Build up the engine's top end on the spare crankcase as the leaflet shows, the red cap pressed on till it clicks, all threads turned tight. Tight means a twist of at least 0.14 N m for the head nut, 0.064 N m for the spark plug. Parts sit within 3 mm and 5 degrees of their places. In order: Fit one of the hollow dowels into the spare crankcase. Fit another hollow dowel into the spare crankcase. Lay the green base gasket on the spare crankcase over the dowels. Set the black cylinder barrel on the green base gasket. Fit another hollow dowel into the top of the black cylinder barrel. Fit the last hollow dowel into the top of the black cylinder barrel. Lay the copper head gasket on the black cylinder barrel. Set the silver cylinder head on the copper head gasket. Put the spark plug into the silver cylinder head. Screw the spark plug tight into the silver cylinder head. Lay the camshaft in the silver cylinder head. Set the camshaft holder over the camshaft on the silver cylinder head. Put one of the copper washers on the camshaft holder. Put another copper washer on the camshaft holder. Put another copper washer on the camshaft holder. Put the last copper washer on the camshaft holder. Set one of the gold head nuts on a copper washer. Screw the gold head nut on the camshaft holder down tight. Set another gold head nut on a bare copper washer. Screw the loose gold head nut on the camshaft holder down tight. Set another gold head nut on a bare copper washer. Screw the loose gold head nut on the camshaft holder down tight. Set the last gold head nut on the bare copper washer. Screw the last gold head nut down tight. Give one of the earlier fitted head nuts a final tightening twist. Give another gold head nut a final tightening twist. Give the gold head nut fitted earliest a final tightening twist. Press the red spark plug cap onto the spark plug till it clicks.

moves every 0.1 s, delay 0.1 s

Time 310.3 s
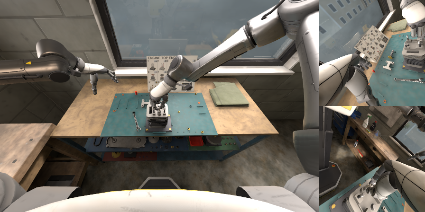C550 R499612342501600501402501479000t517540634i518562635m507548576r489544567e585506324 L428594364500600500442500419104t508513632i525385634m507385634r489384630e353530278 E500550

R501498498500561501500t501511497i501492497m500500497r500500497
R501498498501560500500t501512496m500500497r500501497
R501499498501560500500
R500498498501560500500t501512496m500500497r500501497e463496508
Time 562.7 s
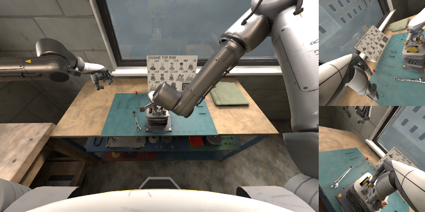C550 R491616342500600503451497587003t517536622i519564623m507546577r489543569e574509329 L428594364500600500442500419013t516470623i518428624m507453580r489456571e355524279 E500550

R502499500499510502500t500508498m500500497r500500497e495501501
R500499499499537501500t500506498m500500497r500500497
R500499498500547500500t500507498m500500497r500501497e453496504
R501500499501548500500t500507498m500500497r500501497e448496502
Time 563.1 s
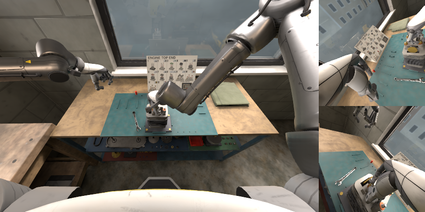C550 R491616342499600502469497595001t518538622i519562623m507547574r489544566e564508330 L427594364500600500442500419013t516470623i518428624m507453580r489456571e355524278 E500550

R501500499501548499500t500507498m500500497r500501497
R501499498500548499500t500507498m500500497r500501497e450500497
R501499498500548499500
R501499498501527499500t500504499i500497499m500500499r500500499
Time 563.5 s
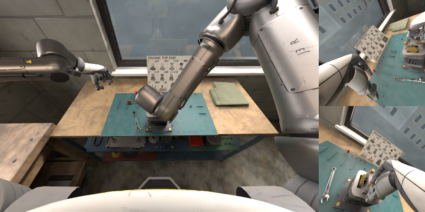C550 R492616342500600503537498593001t518538622i519562623m507547570r489546562e546508329 L428594364500600500442500419013t516470623i518428624m507453580r489456571e356524279 E500550

R501499499501490499500t500499500i500499500m500500502r500499502
R502499499500463499500i500500499e526497502
R503500499500453500500t500499500i500500499
R502500499500452500500t500499500i500501500e547503502
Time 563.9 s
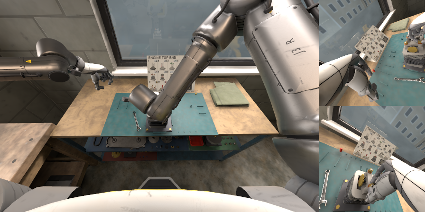C550 R492616342501600503519497598003t517536622i519564623m507547571r489545563e554507330 L428594364500600500442500419013t516470623i518428624m507453580r489456571e356524279 E500550

R501500499500452501500t500499500i500501500
R500499499500452501500t500503499i500498499m500500508r500499508e552506498
R502499499500453501500t501506498i501495498m500500506r500499505
Rt501509497i501493497m500500501r500500501
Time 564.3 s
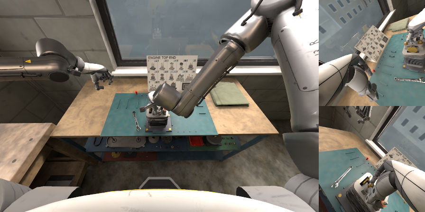C550 R491616342499600503451497587003t517536622i519564623m507547575r489544567e574509329 L428594364500600500442500419013t516470623i518428624m507453580r489456571e355524278 E500550

R503500500499510501500t501508498i501494498e495502501
R500500499499537501500t500506499e465496504
R500499499500547501500t500506499i501494498m500500497r500501497
R500499499501548500500t500506499m500500497e449497502
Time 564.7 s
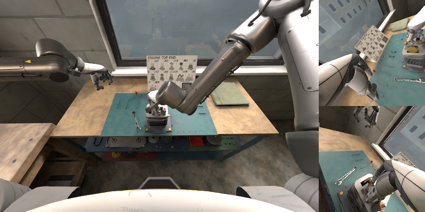C550 R491615342499600503468497595001t518538622i519563623m507547574r489545566e565508330 L427593364500600500442500419013t516470623i518428624m507453580r489456571e355524278 E500550

R501500499500548499500t500507498m500500497r500501497
R501500498500548499500t500507498m500500497r500501497e450499498
R501500498501548499500
R500500498501527498500t500503499i500497499m500500499r500500499
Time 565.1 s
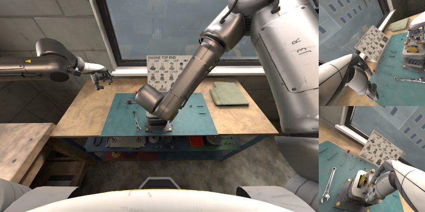C550 R492616342500600503537498593001t518538622i519562623m507547570r489546562e546508329 L428594364500600500442500419013t516470623i518428624m507453580r489456571e356524279 E500550

R501500499500490499500t500499500i500499500m500500502r500499502
R502499500500463500500i500500499m500500502e527497501
R503500499500454500500t500499500i500500499
R502500498500452500500t500499500i500501500
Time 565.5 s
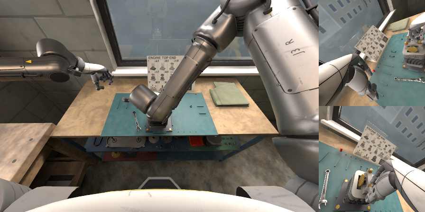C550 R492616342501600503519497598003t517536622i519563623m507547571r489545563e554507329 L428594364500600500442500419013t516470623i518428624m507453580r489456571e356524279 E500550

R501499499500452501500t500499500i500501500e551505500
R501499499500452501500t500503499i500498500m500500508r500498507
R501500499500452501500t501506498i501495498m500500506r500499505
Rt501509497i501493497m500501501r500500501
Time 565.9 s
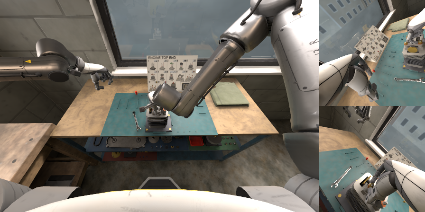C550 R492616342500600503452497587003t517536622i519564623m507546575r489544567e574509329 L428594364500600500442500419013t516470623i518428624m507453580r489456571e355524278 E500550

R503499500499510501500t501508498m500500497r500500497e494500501
R501499499499537501500t500506499i501494498m500500497r500500497e465495504
R500499499500547500500t500506498m500500497r500501497
R500499499501548500500t500506498m500500497r500501497e449496502
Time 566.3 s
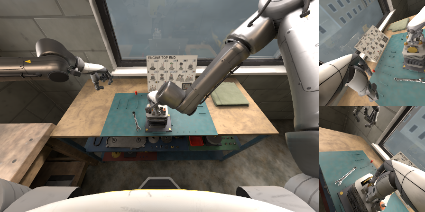C550 R492616342499600502469497595001t518538622i519563623m507547574r489544565e565509330 L427594364500600500442500419013t516470623i518428624m507453580r489456571e355524278 E500550

R501499499501548500500t501507498m500500497r500501497
R501499499501547499500t501507498m500500497r500501497e451499498
R501499498500547499500
R500499498500527499500t500504499i500497499m500500499r500500499
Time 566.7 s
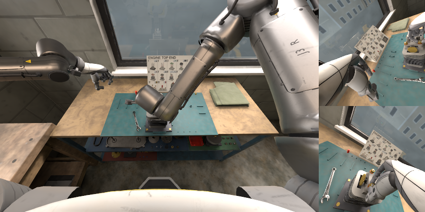C550 R492616342500600503537497593001t518538622i519562623m507547570r489546561e546508330 L428594364500600500442500419013t516470623i518428624m507453580r489456571e356524279 E500550

R501499499500490499500t500500499i500500499m500500502r500499502e503498499
R502499500500463499500t500499500i500500499m500500502r500499502
R502499499500454500500t500499500i500501500
R502500499500452500500t500499500e546502502
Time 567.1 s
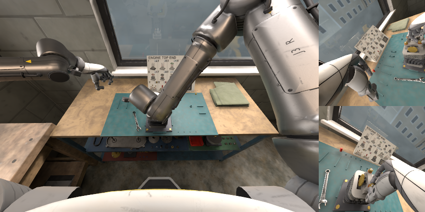C550 R492616342501600503519497598003t517536622i519564623m507547571r489545563e555508330 L428594364500600500442500419013t516470623i518428624m507453580r489456571e356524279 E500550

R501500499500452501500t500499500i500501500
R501500499500462501500t500497500i500503500
R502500499500481501500
R502499499i500502500
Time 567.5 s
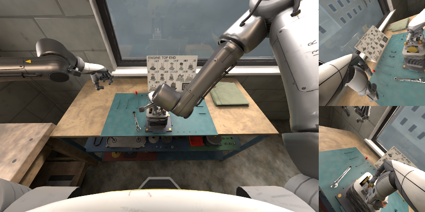C550 R492616342500600504462497592006t517534622i519566623m507547571r489545563e569509330 L427594364500600500442500419013t516470623i518428624m507453580r489456571e355524278 E500550

Ri500501500m500500504r500499504
Ri499501500m500500506r500499506
R501499499500494501500t501503500i500498501m499500508r500499508e505499499
R501499499500485501500t501505500i500496501
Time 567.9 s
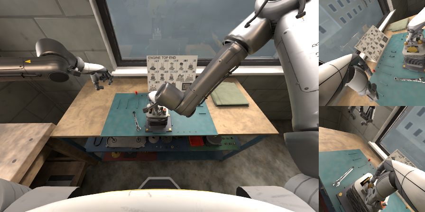C550 R492616342499600503459497591008t517533622i518568623m507547576r489544567e571509329 L427594364500600500442500419013t516470623i518428624m507453580r489456571e356524278 E500550

R501498500499479500500
R501499500499477500500t500501500i500499499m500500501
R501499499500492501500t500503499i500496498m500500499r500500499
R501499499500519501500t500506498i501494497m500500497r500500497e485500503
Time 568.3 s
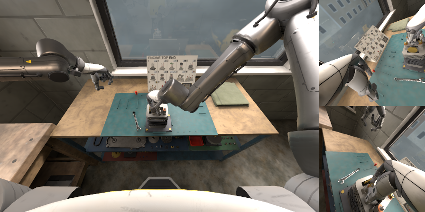C550 R491616342498600502436497577003t517536622i519565624m507547580r489544571e577510328 L427594364500600500442500419013t516470623i518428624m507453580r489456571e355524278 E500550

R500499498500539501500t500508498i501492497
R499499498500547500500t500507498m500500497r500500497e451495504
R499499498500548499500t500508498m500500497r500500497
R500498498501548499500t501508498m500500497r500500497e445495499
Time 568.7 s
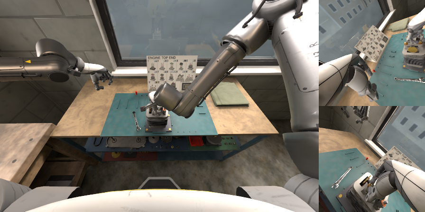C550 R492616342498600502486498599001t518537622i519562623m507547576r489544568e560508330 L427593364500600500442500419013t516470623i518428624m507453580r489456571e355524278 E500550

R500498498501548499500t501508498m500500497r500500497
R499499498501548499500t500508497m500500497r500501497e453502497
R499499498500526498500t500504499i500497499m500500499r500500499
R500498499500490498500t500499500i500499500m500500502r500500502
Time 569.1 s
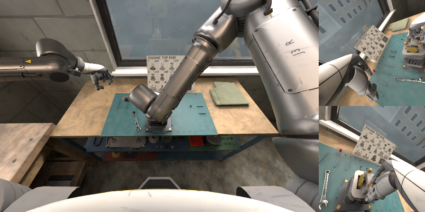C550 R492616342500600503550497586000t518538622i519563623m507547572r489544564e545508329 L428594364500600500442500419013t516470623i518428624m507453580r489456571e356524279 E500550

R501499500501463499500i500500499
R502499499501454500500t500499500i500500499e541500503
R502499499500452501500t500499500i500501500
R502499499499452501500t500499500i500501500e552503499
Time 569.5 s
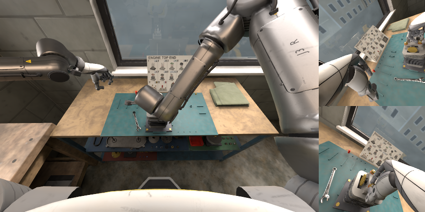C550 R491615342500600504501496600003t517536623i519564623m507547574r489544566e560508330 L428593364500600500442500419013t516470623i518428624m507453580r489456571e356524279 E500550

R502500499500453501500t500504499i500498500m500500505r500500504
R502499500500452501500t501507498i501495498m500500503r500500502
R503499500500473501500t501510497i501493497m500501498r500501498
R502499500499510501500t501508497m500500497r500500497e493499501
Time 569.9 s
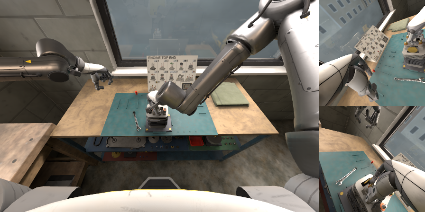C550 R491615342498600503439497579001t517537622i519563623m507547578r489544569e577510329 L427594364500600500442500419013t516470623i518428624m507453580r489456571e355524278 E500550

R500499499499537501500t501508497i501493497m500500497r500500497e463496504
R499499499500547501500t500507498m500500497r500501497
R500499499501548500500t500508498i501494498m500500497r500501497e449497503
R501499499501548499500t501508498m500500497r500501497
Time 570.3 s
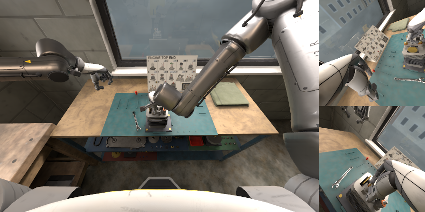C550 R492616342498600502485497599001t518538622i519562623m507547573r489545564e561509330 L427594364500600500442500419013t516470623i518428624m507453580r489456571e356524279 E500550

R501499498500548499500t501508497m500500497r500501497e449498497
R500499498500548499500
Rt500504499i500497499m500500499r500500499
R501499499501490499500t500499500i500499500m500500502r500499502
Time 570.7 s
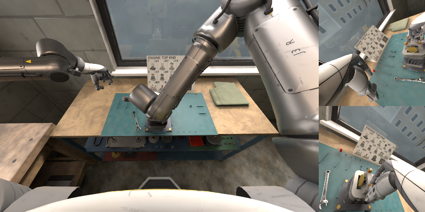C550 R492615342500600503550497587000t518538622i519563623m507547569r489546561e545508330 L428594364500600500442500419013t516470623i518428624m507453580r489456571e356524279 E500550

R502499500500463499500i500500499e527498502
R503499499500454500500t500499500i500500499
R502499499500452500500t500499500i500501499e547502501
R501500499500452501500t500499500i500501500
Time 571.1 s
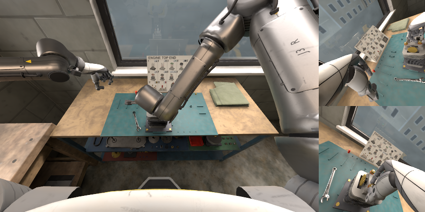C550 R492615342500600503501497600003t517536622i519564623m507547571r489545563e560508330 L428594364500600500442500419013t516470623i518428624m507453580r489456571e356524279 E500550

R501500499500452501500t500504499i500498500m500500508r500498508e552505497
R502499500500452501500t501507498i501495499m500500506r500499506
R503499499499473501500t501510497i501493497m500501501r500500501
R502499500499510502500t501508497m500500497r500500497
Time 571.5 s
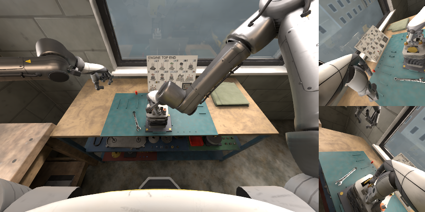C550 R491615342499600503439497579001t517537622i519563623m507547577r489544569e576509328 L427593364500600500442500419013t516470623i518428624m507453580r489456571e355524278 E500550

R500499500499537501500t500507498i501493497m500500497r500500497e467499505
R500499499500547500500t500507498m500500497r500501497e452495505
R500499499501548500500t500507498i501494498m500500497r500501497
R501499499501548499500t501508498m500500497e448497500
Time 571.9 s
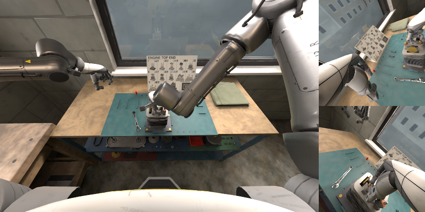C550 R492616342498600502486497599001t518538622i519562623m507547573r489545564e561509331 L427594364500600500442500419013t516470623i518428624m507453580r489456571e356524279 E500550

R501499498500548499500t501508498m500500497r500501497
R500499498500548499500e454501497
R500499498501527499500t500504499i500497499m500500499r500500499
R501499499501490499500t500499500i500499500m500500502r500499502
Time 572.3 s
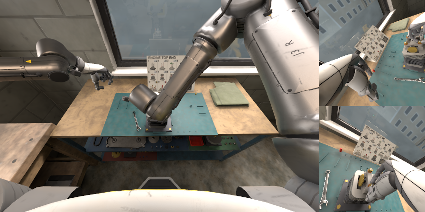C550 R492616342500600503550498587001t518538622i519563623m507547570r489546561e545509330 L428594364500600500442500419013t516470623i518428624m507453580r489456571e356524279 E500550

R502499499500463499500i500500499m500500502
R503499499500454500500t500498500i500500499e540500502
R502500499500452500500i500500499
R501500499500452500500t500499500i500501500e550504499
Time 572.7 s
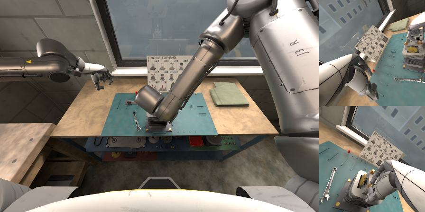C550 R492616342500600503501497600004t517536623i519564623m507547571r489545563e560508330 L428594364500600500442500419013t516470623i518428624m507453580r489456571e355524279 E500550

R501499499500452501500t500504499i500499500m499500508r500499508
R501499500499452501500t501507498i501496499m500500506r500499506e552507495
R503499500499473501500t501510497i501493497m500500501r500500501
R503499500500510502500t501509497e494501501
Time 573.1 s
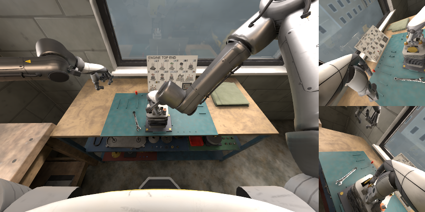C550 R491616342499600503439497579001t517537622i519563623m507547577r489544569e576510329 L427594364500600500442500419013t516470623i518428624m507453580r489456571e355524278 E500550

R500499500500538502500t501508498i501494498
R499499499500547501500t500507498m500500497r500501497e454497505
R500499499500548500500t500508498i501494498m500500497r500501497
R501499499500547499500t501508497m500500497e448497500
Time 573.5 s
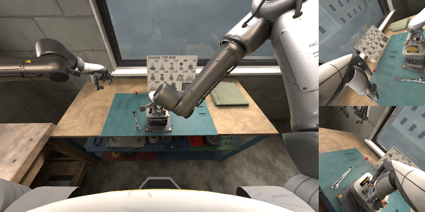C550 R492615342498600503486497599001t518538622i519563623m507547573r489545565e561509331 L427594364500600500442500419013t516470623i518428624m507453580r489456571e355524279 E500550

R501499499500547499500t501507497m500500497r500501497
R500499499500548499500t501507498i501495498m500501497e454502497
R500499498500527498500t500504499i500498499m500500499r500500499
R500499498501490498500t500500501i500501500m500500502r500499502
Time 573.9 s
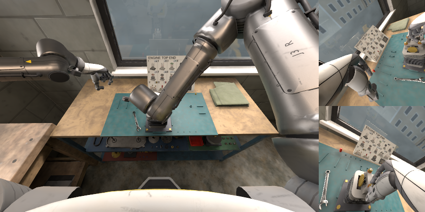C550 R492616342500600503550497587001t518538622i519563623m507548569r489546561e545509330 L428594364500600500442500419013t516470623i518428624m507453580r489456571e356524279 E500550

R502499500501463500500t500499500
R503499499500454500500t500499500e543501503
R503500499500452500500t500499500i500500499e547502501
R501500499499452501500t500499500i500501500
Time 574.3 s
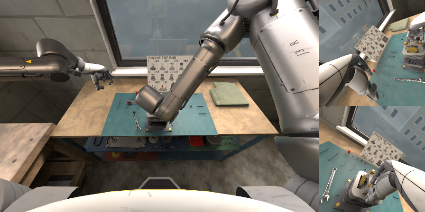C550 R492615342500600504501496600003t517536623i519564623m507547571r489545563e560508330 L428594364500600500442500419013t516470623i518428624m507453580r489456571e355524279 E500550

R501499499499463501500t499496500i499504500
R502499500500481501500t499496499
Ri500502500
Rt500499499i500501500m500499504r500499504
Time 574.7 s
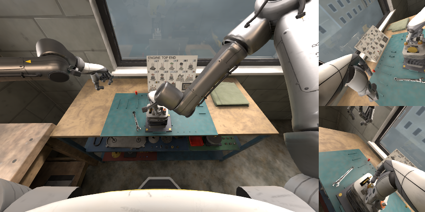C550 R491615342499600503460497591009t517532622i518568623m507547571r489545563e571510330 L427594364500600500442500419013t516470623i518428624m507453580r489456571e355524278 E500550

Rm500500506r500499506
Rt500501500m500500507r500499506
R502499499500498500500i500499500m499500506r500500505e500499499
R502499499500490500500t500504501i500496501e508499498
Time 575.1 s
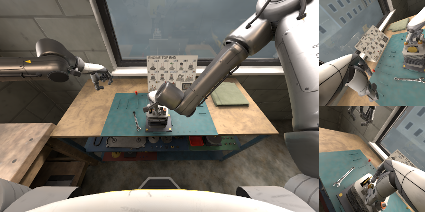C550 R492615342498600503459497591009t517532622i518568623m507547578r489544569e572510330 L428594364500600500442500419013t516470623i518428624m507453580r489456571e356524278 E500550

R501499499500482501500
R501500499500478501500t501505500i501495500
R502500500500481500500t500502499i500498499m500501500
R502499499500505500500t501505498i501495497m500501498r500500498e494498501
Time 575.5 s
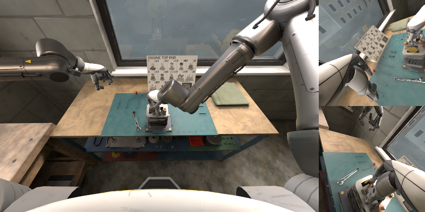C550 R491615342498600503438496578003t517536623i519564624m506546580r489544572e579511328 L428593364500600500442500419013t516470623i518428624m507453580r489456571e355524278 E500550

R500499499500532501500t501507498i501493497m500500496r500500497e470496505
R499499498500545501500t501508498i501493497
R499499498500547500500t501508498m500500497r500500497e448496503
R499499498500547499500t501508497m500500497r500500497
